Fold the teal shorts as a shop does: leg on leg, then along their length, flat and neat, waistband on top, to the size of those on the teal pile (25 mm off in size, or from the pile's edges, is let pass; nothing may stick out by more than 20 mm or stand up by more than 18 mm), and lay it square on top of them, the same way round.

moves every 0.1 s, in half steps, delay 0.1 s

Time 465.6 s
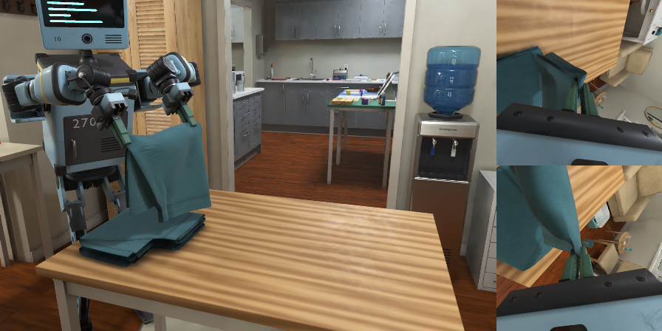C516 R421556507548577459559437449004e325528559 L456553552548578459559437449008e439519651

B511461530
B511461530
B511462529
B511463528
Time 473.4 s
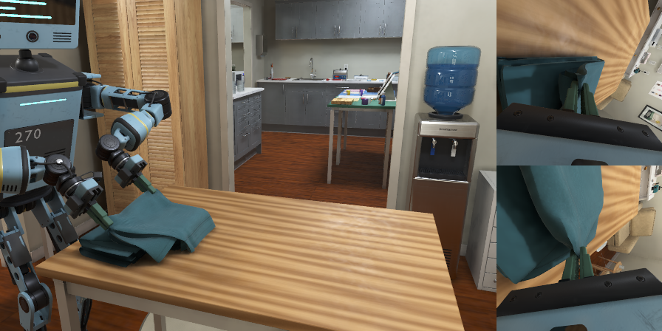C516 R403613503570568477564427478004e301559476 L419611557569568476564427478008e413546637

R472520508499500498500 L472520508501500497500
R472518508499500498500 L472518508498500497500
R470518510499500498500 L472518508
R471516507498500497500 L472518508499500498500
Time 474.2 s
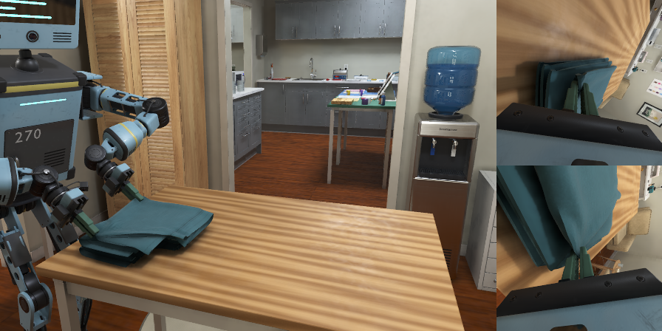C516 R391620506572565475561424479004e292565475 L407618561572565475561424478008e410553633

R475510509 L477508508e495502489
R478510507 L480504506e495498489
R480510506 L483504506e497494488
R486510504
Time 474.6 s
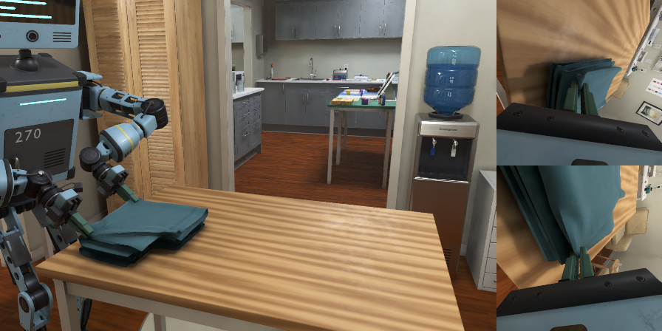C516 R387621508573563475560422479005e289566474 L402620563572565475561424478008e409554631

hold
hold
hold
R498506501502500503517 L500498500500500500514
R500502500 L502496499
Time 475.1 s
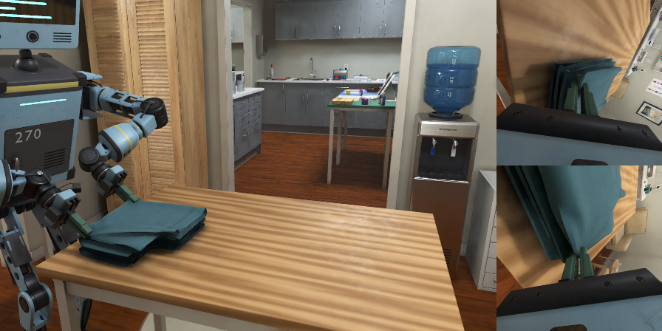C516 R386621508574563475559422479005e288566474 L402620563572565475561424478008e409553630

R502500499 L503496498
R502502499500500504500 L503496498
R502500499
R500500500 L500498500
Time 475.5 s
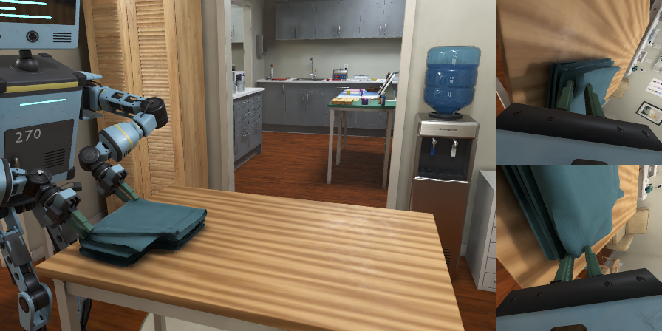C516 R387621508573564475560423479022e288566474 L402619563572565475561424478022e410553630

R494496502 L494494502
R487490506 L489488505
R481484507 L483484506e497480488
R478482507500500500503 L478484507500500500503e496468479
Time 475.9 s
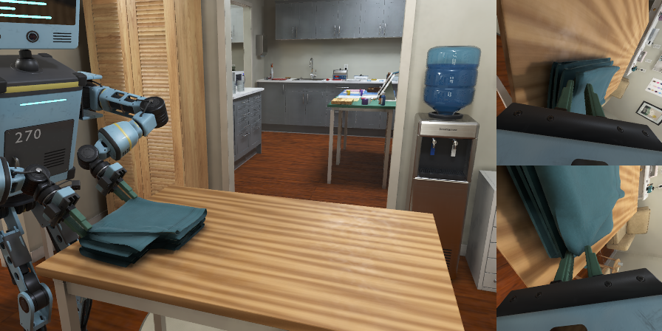C516 R385619509573564475560423479022e287565474 L401618563572565475561424478022e410552630

R475480509 L477482508e495474482
R473480510 L477482508e495480484
R475480509 L478480507e495478484
R477484508 L478482507e493474481
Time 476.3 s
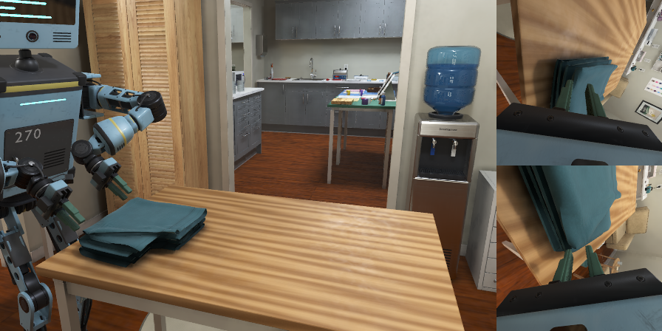C516 R379615511573564475560423479025e284563473 L395613565572565474561424478025e409546627

R480486506 L481484507e493474481
R484486505 L484488505e495478484
R491494504 L492494503e497488492
R498498501
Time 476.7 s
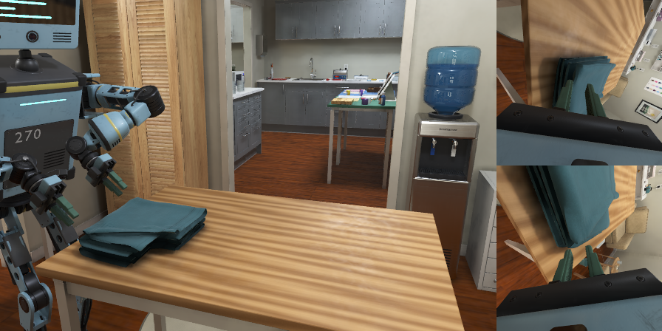C516 R375612512573564475560423479025e281562472 L391610566572565474561424478025e408541623

L500500500
hold
hold
R498496501504506502500 L500498500503506501500
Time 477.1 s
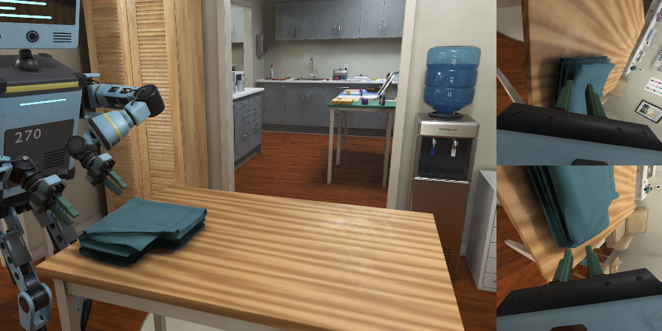C516 R375612512573564475560423479025e281562472 L391610566572565475561424478025e408540623

R498494501507512503503 L500494500507512503503
R501492502509516503500 L502492499509514503500
R503492501510518505500 L502492499510516505500
R503492501512520507500 L500492500512520507500
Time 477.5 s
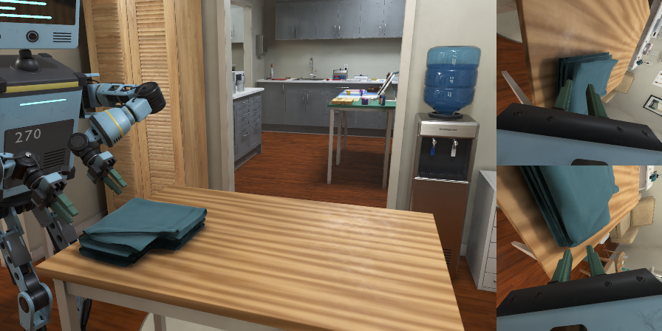C516 R375610512569567472560426469028e283562472 L392609566568567472560426469028e408538624

R502492503512520507500 L502492499512520507500
R502490503513522506500 L503492498513522506500
R502492503513524506504 L501494497514524507504
R502494503514526507500 L501494497515524509500
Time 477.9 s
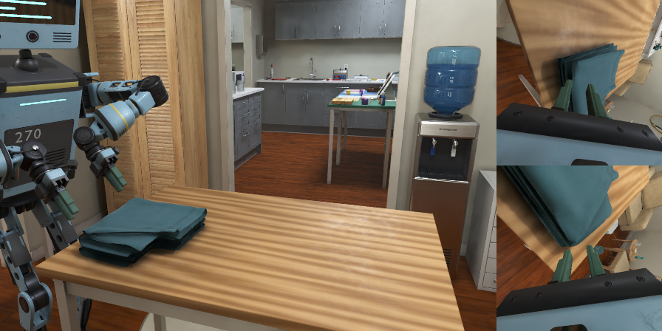C516 R375608513560573469557433452032e288563473 L392607566560573468557433452028e410532629

R505494504515526509500 L502494496515526509506
R506494506517526508500 L505494497515526509500
R504496507517528508504e531498511 L505496497515528509500
R504496507517528508500 L504498495517528508500
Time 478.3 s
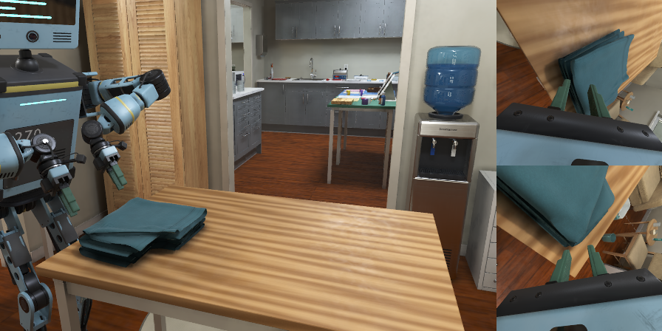C516 R376607514549581467549443434036e295563475 L393606565548581467549443434034e412526635

R507496507517528508500 L506500494517528508504
R507500507517530508500 L504502495517528508500e500478512
R509500506517530508504 L506500494517530508500
R508502505517530508500 L506502494518530510500
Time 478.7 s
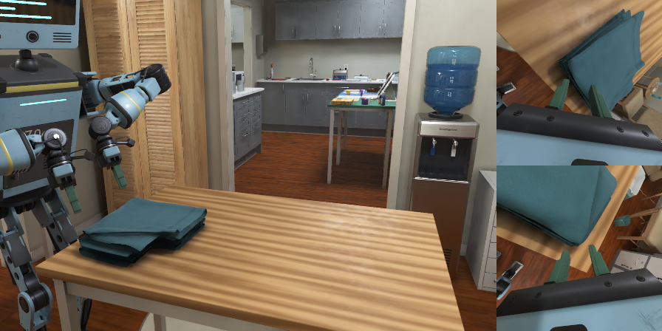C516 R377607515536588469536456418040e302564478 L393606564536588468536455418038e412521638

R507500507517530508500 L506502494518528510504
R507504507517528508500 L506506494517528508500
R508506505517528508505e519502514 L506506494515530509500e495490496
R506506506515528509500 L504508495515530509500
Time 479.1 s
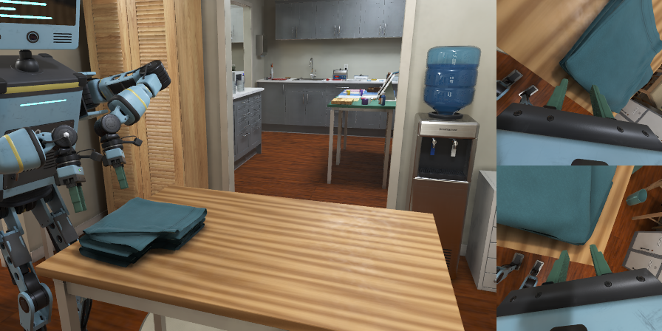C516 R379607517524594474518470407045e307566481 L395607563524593474519469407042e411518639

R506506506515528509500 L504508495517528508504
R506510506517526508500 L505512497517526508500
R507508503516526506503 L507508496514526507500
R507508503514526507500 L505508497514526507500
